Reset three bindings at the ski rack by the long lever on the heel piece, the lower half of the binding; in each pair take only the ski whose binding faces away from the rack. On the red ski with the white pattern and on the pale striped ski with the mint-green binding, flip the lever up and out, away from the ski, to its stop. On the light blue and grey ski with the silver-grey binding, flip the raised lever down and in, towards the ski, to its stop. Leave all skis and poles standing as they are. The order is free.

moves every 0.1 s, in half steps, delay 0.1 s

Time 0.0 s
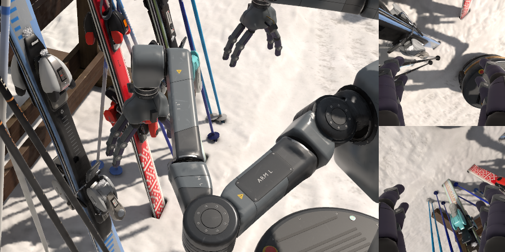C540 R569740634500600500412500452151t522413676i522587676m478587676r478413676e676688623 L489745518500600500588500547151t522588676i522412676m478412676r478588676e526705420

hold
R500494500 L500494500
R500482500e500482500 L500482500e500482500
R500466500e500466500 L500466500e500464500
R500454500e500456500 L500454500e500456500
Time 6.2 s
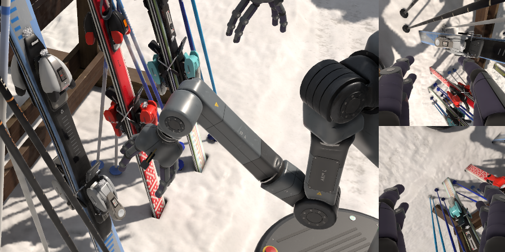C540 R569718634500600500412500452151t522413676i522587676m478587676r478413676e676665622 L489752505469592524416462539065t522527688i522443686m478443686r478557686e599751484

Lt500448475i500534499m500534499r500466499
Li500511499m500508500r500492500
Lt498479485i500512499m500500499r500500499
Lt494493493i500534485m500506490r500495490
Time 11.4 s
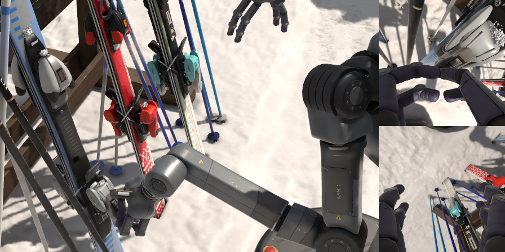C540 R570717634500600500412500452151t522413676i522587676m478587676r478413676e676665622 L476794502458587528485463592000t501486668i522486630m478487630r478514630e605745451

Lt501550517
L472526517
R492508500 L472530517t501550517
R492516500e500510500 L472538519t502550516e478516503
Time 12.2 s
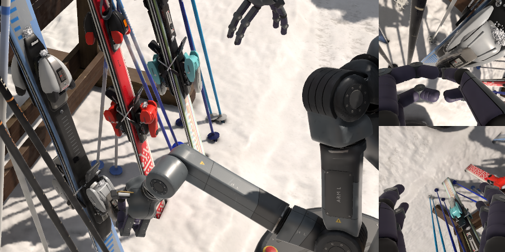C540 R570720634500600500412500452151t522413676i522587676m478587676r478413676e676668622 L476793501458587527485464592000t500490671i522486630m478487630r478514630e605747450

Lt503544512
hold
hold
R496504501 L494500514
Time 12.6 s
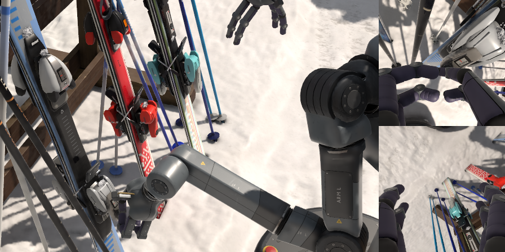C540 R569720634500600500412500452151t522413676i522587676m478587676r478413676e676668623 L477793499458587526484465593000t500498675i522486630m478487630r478514630e606747450

L502488508
L513470500t504539510
L519458494e521486487
R500500500 L520462492t503526504
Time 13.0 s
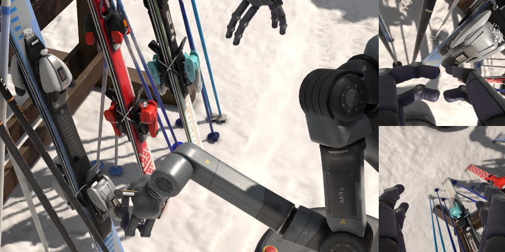C540 R569720634500600500412500453151t522413676i522587676m478587676r478413676e676668622 L480788498458587527485464592020t501525684i522486630m478487630r478514630e609746449

L519472486t499491498
L513482488t497467493
Lt497464491
Lt499477493
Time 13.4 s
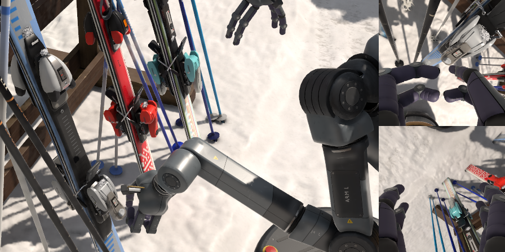C540 R569720634500600500412500452151t522413676i522587676m478587676r478413676e676667622 L483783496458587527485464592011t501517682i522486630m478487630r478514630e613743447

Lt500489496
hold
hold
hold
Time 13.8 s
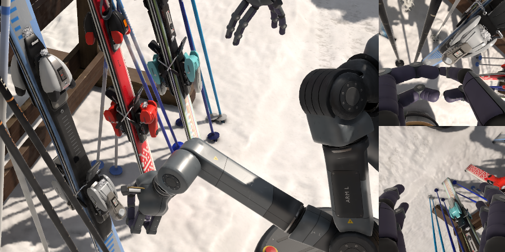C540 R569720634500600500412500452151t522413676i522587676m478587676r478413676e676667622 L483783496458587527485464592000t500500676i522486630m478487630r478514630e613743447

L500502506
hold
hold
R499500498
hold
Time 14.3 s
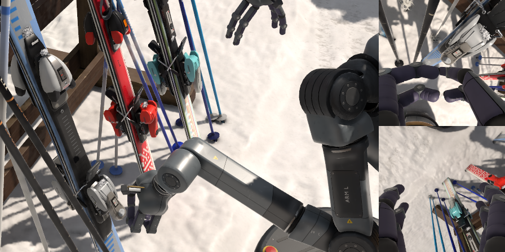C540 R569720634500600500412500452151t522413676i522587676m478587676r478413676e676667622 L483784496458587527485464592000t500500676i522486630m478487630r478514630e613743447

Lt501505502i500499505m500499505r500501505
Lt506525507i500489524m500489524r500511524
Lt510553507i500461543m500461543r500539543
Lt515570500i500442539m500441539r500558539
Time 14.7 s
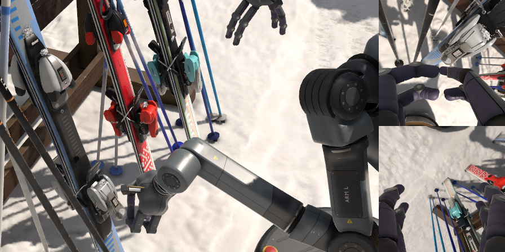C540 R569720634500600500412500452151t522413676i522587676m478587676r478413676e676667622 L483784496458587527485464592004t502507679i522484638m478485638r478516638e613743447

Lt514555496i500444521m500443521r500556521
Lt511535493r500534505
Lt506517495
Li500491499m500491499r500510499
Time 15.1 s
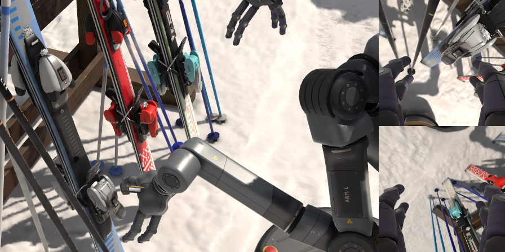C540 R569720634500600500412500452151t522413676i522587676m478587676r478413676e676667622 L483784497458587527485464592138t519579679i522422677m478421677r478578677e613743447

Li500493499
L500500500501502504500t501492499i500507499m500508499r500492499
L502500499502506508500t501486500
L502500499507512515500t500487499i500510499m500510499r500489499e525478473
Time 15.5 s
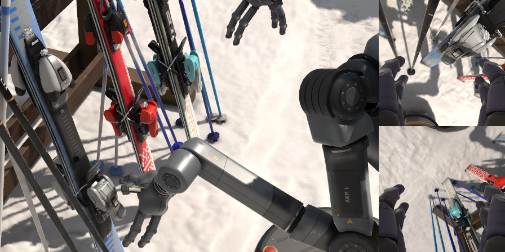C540 R569720634500600500412500452151t522413676i522587676m478587676r478413676e676667622 L483784497458586528486463592150t522585677i522416677m478416677r478585676e613743447

L501500498508516520500t500492499i500510499m500511499r500489499e530462449
R500500500 L505500496509520524500t500495500i500511500m500512500r500488500e535456443
L505498496511522528500t500496500i500512500m500512500r500487500e533452444
L503500497511522528500t500495500i500513500m500513500r500487500e527450444
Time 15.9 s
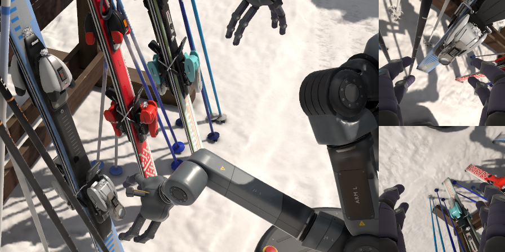C540 R569720634500600500412500452151t522413676i522587676m478587676r478413676e676667622 L484783497450578537502458591120t522571676i522431676m478432676r478568676e619736438

L503500497511522528500t500493500i500512500m500512500r500488500
L503500497511522528500t500492500i500512500m500512500r500487500
L503500497511522528500t500491500i500512500m500512500r500487500
L503502497511520528500t500491500i500512500m500512500r500488500e493456450
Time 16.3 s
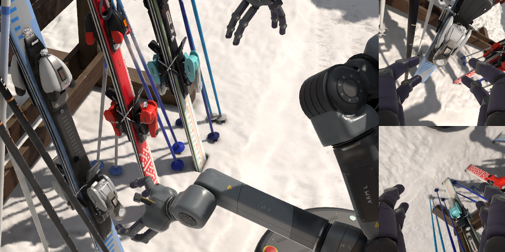C540 R569720634500600500412500452151t522413676i522587676m478587676r478413676e676667622 L484783497443563552526454585098t522563676i522446676m478447676r478553676e623726427

L503502497512520526500t500490500i500511500m500510500r500495500e482456447
L501500498509520524500t500490500i500505500m500505500r500495500
L501502498506516521500t500489500i500504500m500504500e460452443
L501504498506514519500t500493500i500501500m500501500r500499500e478480475
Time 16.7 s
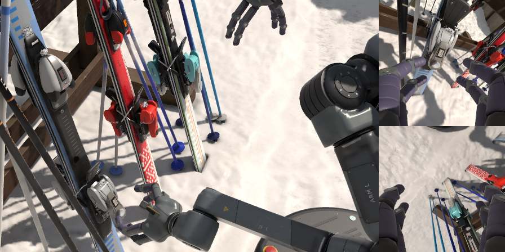C540 R569720634500600500412500452151t522413676i522587676m478587676r478413676e676667622 L484782496440547565547455576073t522551676i522458676m478458676r478543676e619716415

L501500498506512521500t500495499i500512498m500511498r500490498
L502498499508512527500t500498500i500501500m500501500r500499500e535554558
L502498501507512531500t500495499i500506499m500506499r500494499
L502500501507508536500t500497500i500496501m500496501r500503501e532558578
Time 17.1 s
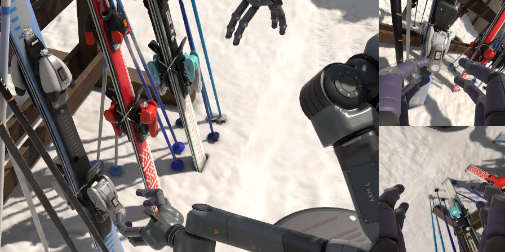C540 R569720634500600500412500452151t522413676i522587676m478587676r478413676e676667622 L485782496439534572561461569059t522543676i522465675m478465675r478536675e620718417

L502500501506504532500e519538555
Lm500496501
hold
Li500499500
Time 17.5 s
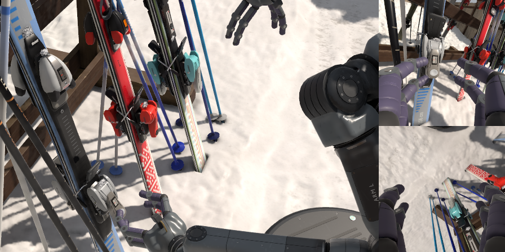C540 R569720634500600500412500452151t522413676i522587676m478587676r478413676e676667622 L485782496437518575570472566059t522540675i522461676m478461676r478539676e625727429

hold
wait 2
L500500500501500502500
L501498498
hold
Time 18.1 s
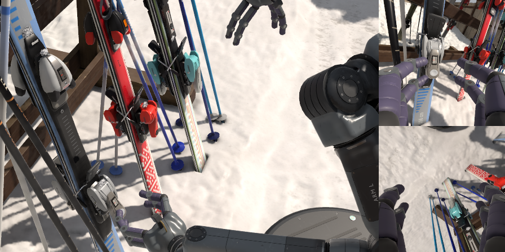C540 R569720634500600500412500452151t522413676i522587676m478587676r478413676e676667622 L485782496437518575570472565060t522540675i522461676m478461676r478539676e625727429

hold
L500500500
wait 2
Le489488478
Le478474456
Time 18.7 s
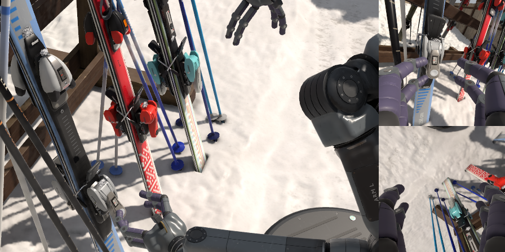C540 R569720634500600500412500452151t522413676i522587676m478587676r478413676e676667622 L485782496437517575570472565060t522540675i522461676m478461676r478539676e625727429

Le472466448
Le470468451
Le470470455
Le469470459
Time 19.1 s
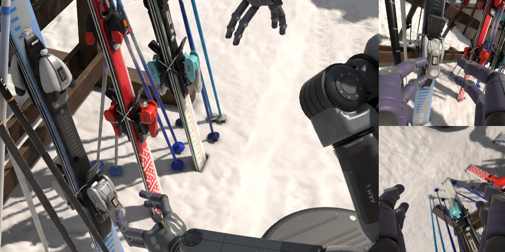C540 R569720634500600500412500452151t522413676i522587676m478587676r478413676e676667622 L485782496437518575570472566060t522540675i522461676m478461676r478539676e620721419

Le467470462
Le469472466
Le468474470
Lt500499500i500502500m500502500r500499500e469476474
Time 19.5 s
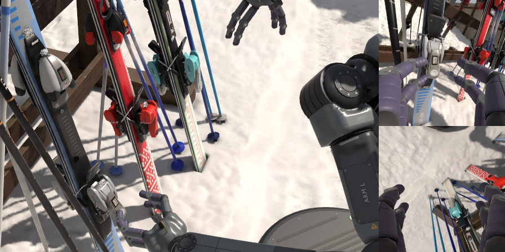C540 R569720634500600500412500452151t522413676i522587676m478587676r478413676e676667622 L485782496437518575570472566060t522540675i522461676m478461676r478539676e613714411

L500500500501500504500t500491500i500510500m500510500r500490500
L500500500501498510500t500489500i500512500m500512500r500488500
L500502500502496520500t500489500i500512500m500512500r500488500e544552556
L501504502504494528500t500489500i500512500m500512500r500488500e558574587
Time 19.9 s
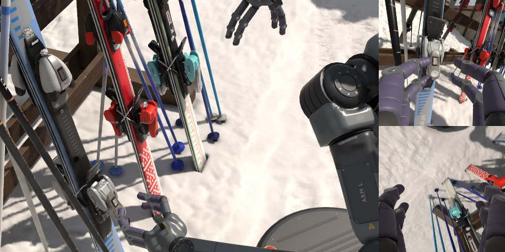C540 R569720634500600500412500452151t522413676i522587676m478587676r478413676e676667622 L485781496435514575571476566041t522531676i522470676m478470676r478530676e611714410

L501504504506494532500t500499500i500502499m500503499r500498499
L501506504504492534500t500491498i500514496m500514496r500486496
L501506504506492534500t500496500i500504500m500503500r500496500
L499506504506492534500t500497501i500502501m500502501r500498501e500546563
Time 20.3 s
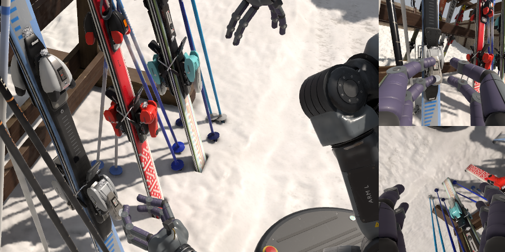C540 R569720634500600500412500452151t522413676i522587676m478587676r478413676e676667622 L485782496430495571572491569022t522522675i522481674m478481674r478519674e621728429

L499504502504492534500t500501501i500499501m500499501r500502501e484536543
L498504501504492534500t500490496i500515494m500516494r500485494e477532534
L499504502506492534500t500499500i500501500m500501500r500499500
L497504503506494532500t500494498i500508497m500508497r500492497
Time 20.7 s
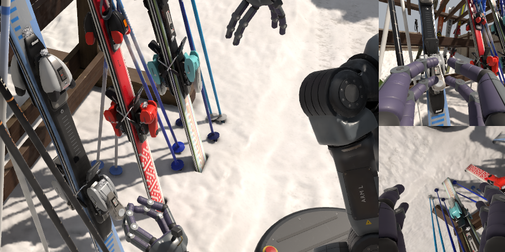C540 R569720634500600500412500452151t522413676i522587676m478587676r478413676e676667622 L485782497430474567568506573009t522516674i522488673m478488673r478512673e619737440

L492512509503496522500t500504502i500491503m500491503r500508503
L483520512501498510500e471528542
L485518511501498504500i500493503r500507503
hold
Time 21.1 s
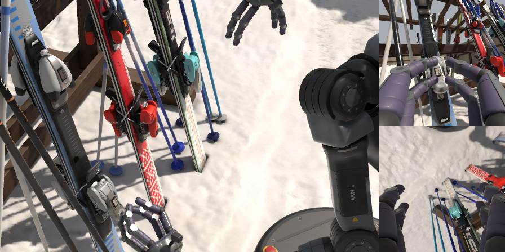C540 R569720634500600500412500452151t522413676i522587676m478587676r478413676e676667622 L482785498433463564564514575017t522519675i522482675m478483675r478517675e613744450

hold
Lt500499500i500501500m500500501r500499500
L500500500t500496500i500505500m500504500r500496500
Lm500504500
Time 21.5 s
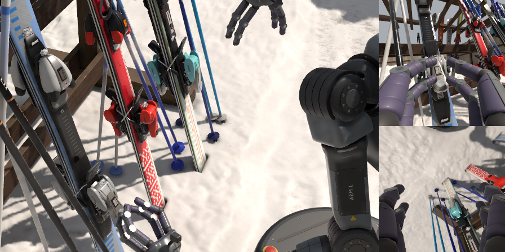C540 R569720634500600500412500452151t522413676i522587676m478587676r478413676e676667622 L482785499433463564564514576018t522519675i522481676m478481676r478519676e613745452

Lt500496500i500505500m500505500r500496500
Lt500496500i500505500m500504500r500495500
Lt500496500i500505500m500505500
Lt500496500i500505500m500505500r500495500
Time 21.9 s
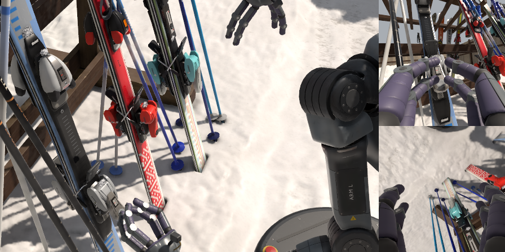C540 R569720634500600500412500452151t522413676i522587676m478587676r478413676e676667622 L482785499433463564564514576006t522513675i522487676m478486676r478513676e613745452

Lt500496500i500505500m500505500r500495500
Lt500496500i500505500m500505500r500495500
Lt500496501m500504500r500496500
Lt500499500i500504499m500503499r500497499
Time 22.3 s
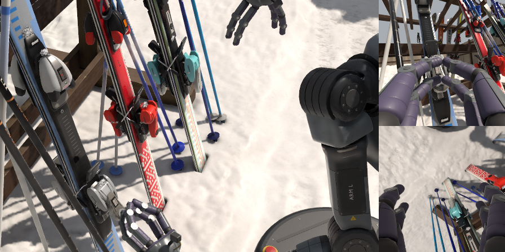C540 R569720634500600500412500452151t522413676i522587676m478587676r478413676e676667622 L482785499433463564564514576000t522509676i522492677m478491676r478509676e613745451

Lt500492496i500514494m500513494r500487494
Lt500496498i500508497m500507497r500493497
Lm500506498r500494498
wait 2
L496504501i500505498
L491510505m500505498r500495498e490508516
L490514507t500497499e489512524
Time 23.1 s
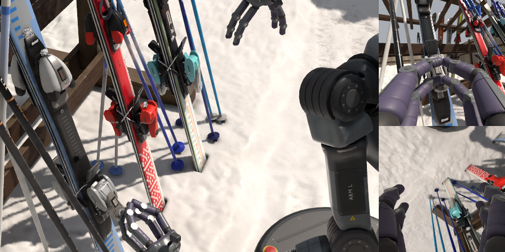C540 R569720634500600500412500452151t522413676i522587676m478587676r478413676e676667622 L482786499433463564564514576000t522508676i522493677m478492676r478508676e612745452

L492514507e489510524
L493514504e488508516
L494518506t500497498e488506510
L492522507m500504498
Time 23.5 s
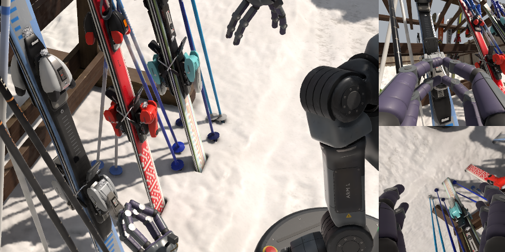C540 R569720634500600500412500452151t522413676i522587676m478587676r478413676e676667622 L480788500433461564564514576000t522509676i522493677m478493676r478508676e610747456

L490526507
L490528507i500504498r500496498
Lm500503499
R494502500 Lt500497499
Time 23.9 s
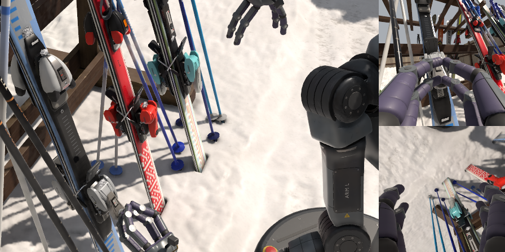C540 R570720634500600500412500452151t522413676i522587676m478587676r478413676e676667622 L481788499434460563564514576000t522509676i522493676m478493675r478508676e608748457

R494502502 L487522512t500498499i500504498
R494502500 L488522510
L488526510r500497499
L486530510m500502499
R496502501 L485534513
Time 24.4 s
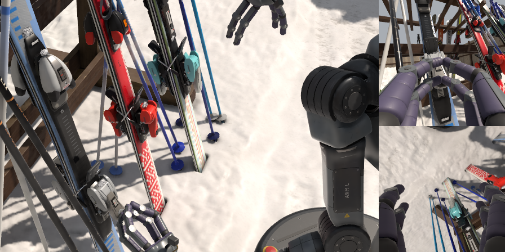C540 R569720634500600500412500452151t522413676i522587676m478587676r478413676e676667622 L481789499434460563564514576000t522509676i522493676m478493675r478508675e608748457

L485536513
L486536515
Lr500499500
Lm500503500
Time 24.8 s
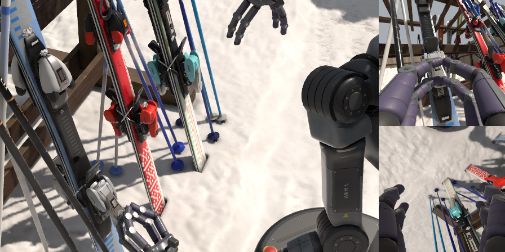C540 R570720634500600500412500452151t522413676i522587676m478587676r478413676e676667622 L481790499434459563563515576000t522509676i522493676m478491674r478506674e607748457

L484530515
Lr500501500
L482534518i500503498
L479538521m500502500
L479540521
L496508501499500498500
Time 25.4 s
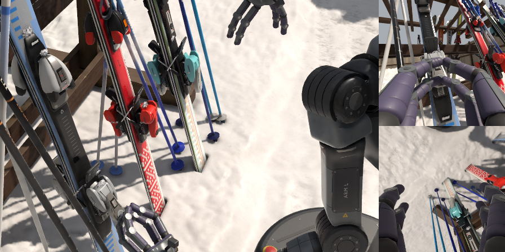C540 R570720634500600500412500452151t522413676i522587676m478587676r478413676e676667622 L480790499434459563563515576000t522509676i522493676m478492673r478507673e607749458

Lt500499499i500503499m500500501r500501501
Lt500501499i500499499m500497501r500504501
Lt500504500i500495500m500494502r500506502
L492504507i500494500m500493502r500507502
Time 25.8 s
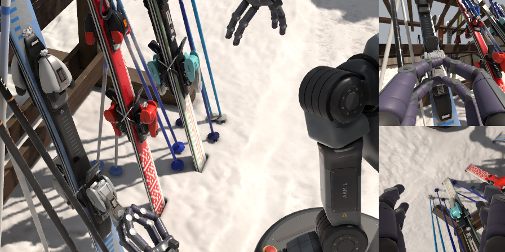C540 R569720634500600500412500453151t522413676i522587676m478587676r478413676e676668623 L481790499434459563563515576000t522510675i522493676m478491674r478508674e608749458

L491504505t500505501i500493501m500490503r500510503
L496494501t500505501i500493501m500486504r500513504
L506478498t500504500r500513504
R501502504 L510474499i500498500e518490482
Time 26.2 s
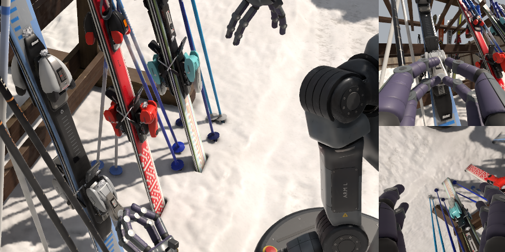C540 R569720634500600500412500452151t522413676i522587676m478587676r478413676e676667622 L481790498433460563563515576010t522515676i522485676m478486675r478514675e608748458

L508486498m500500499r500501500e506488471
R502500499 Lm500503499r500497499e492492467
L503496497t500506500i500494500m500498499r500502499
L510482493
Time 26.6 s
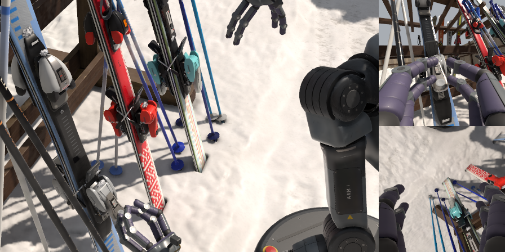C540 R569720634500600500412500452151t522413676i522587676m478587676r478413676e676667622 L482786498434460563563515576014t522517676i522483676m478480676r478521677e610746452

L514472490i500495500m500497500r500503500
L508480493t500501500r500501500
hold
Lt500499500m500501500r500499500
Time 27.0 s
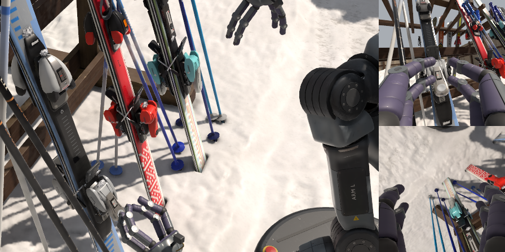C540 R569720634500600500412500452151t522413676i522587676m478587676r478413676e676667623 L484782496434460563563515576026t522523676i522478676m478477676r478523676e614744450

hold
Li500501500
Le492494481
Le487490464
